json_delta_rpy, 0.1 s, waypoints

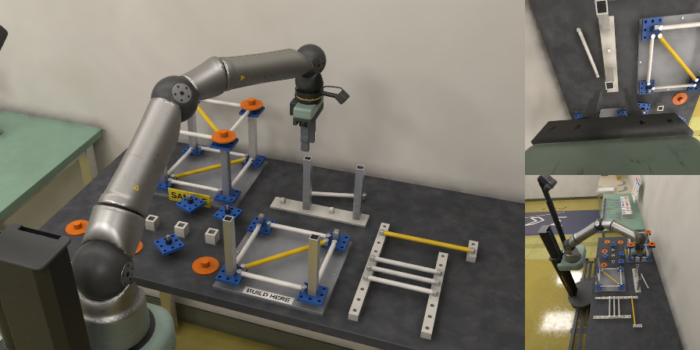R 653 -218 219, 0 0 -100, -100 -1 0, 38. Base. Camera -714 -633 1032, 78 31 -54, 36 -93 -2

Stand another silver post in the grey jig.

{"arm": {"position": {"x": 5.5, "y": 2.1, "z": -15.3}, "rotation": {"roll": -0.1, "pitch": -0.4, "yaw": -0.1}}, "base": {"forward": 0.1, "left": 0.0, "turn_left": 0.0}}
